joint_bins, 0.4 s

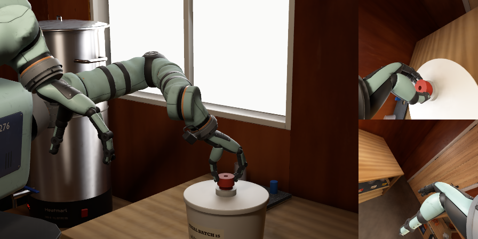R joints 113 72 -61 127 -129 116 -137, 415 -138 385, 0 0 -100, 100 0 0, 81, tips 13 -10 103, 18 89 104, 3 90 105. L joints 82 85 -70 122 92 -105 122, 493 327 201, -5 8 -100, -86 -51 0, 30, tips 14 -16 104, 18 -58 105, 3 -59 105. Torso joints 220. Base. Camera 889 -842 638, -39 89 -24, 92 40 -2

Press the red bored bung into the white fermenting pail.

128 128 128 128 128 128 128 255 128 128 128 128 128 128 128 128 128 123 126 126 127 120 132 129 44 130 113 121 127 137 125 128 133 126 128 128 128 128
